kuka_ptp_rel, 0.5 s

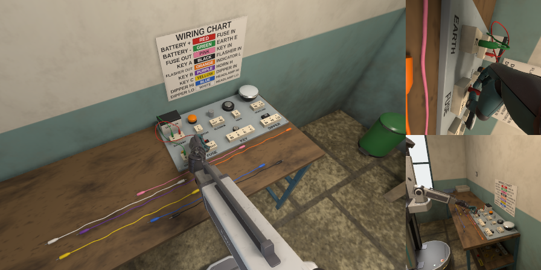R joints -1 65 60 -77 -23 16, 702 -93 49, 33 -78 -53, 90 43 -7, 0, tips 17 36 104, 19 58 103, 7 34 76, -8 30 70, -17 31 62. Torso joints 700. Base. Camera 131 134 841, 61 -23 -76, -39 -92 -3

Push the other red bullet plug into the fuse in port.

GRIP(5.2)
SET_thumb({thumb_x 0.0, thumb_y -3.1, thumb_z 1.0})
SET_index({index_x -0.2, index_y 4.5, index_z 1.2})
SET_middle({middle_x 0.5, middle_y 1.4, middle_z 5.0})
SET_ring({ring_x -0.6, ring_y 3.0, ring_z 8.0})
SET_little({little_x -1.6, little_y 1.7, little_z 4.8})
